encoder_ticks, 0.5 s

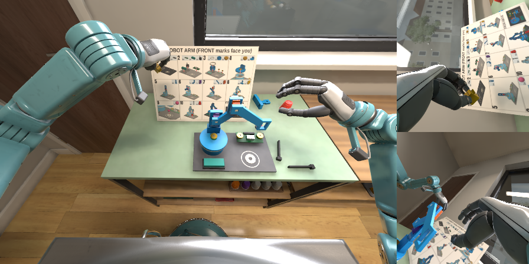R joints 11 40 18 119 121 -55 -54, 458 -232 1030, 44 75 -50, 25 43 87, 38, tips 15 20 124, 24 73 125, 7 73 125. L joints 80 36 -55 122 26 -81 8, 600 139 1062, 67 32 -67, -62 74 -27, 8, tips 16 -36 125, 24 -60 125, 6 -59 126. Torso joints 230. Base. Camera 174 0 1274, 59 0 -80, 1 -100 0
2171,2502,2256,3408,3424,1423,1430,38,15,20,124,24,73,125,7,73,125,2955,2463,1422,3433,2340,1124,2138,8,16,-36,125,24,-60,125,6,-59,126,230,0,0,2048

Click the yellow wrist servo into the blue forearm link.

2172,2503,2257,3410,3424,1424,1433,38,15,20,124,23,73,125,7,73,125,2963,2469,1402,3450,2323,1129,2150,0,18,-57,117,22,-50,122,5,-47,120,229,0,0,2048
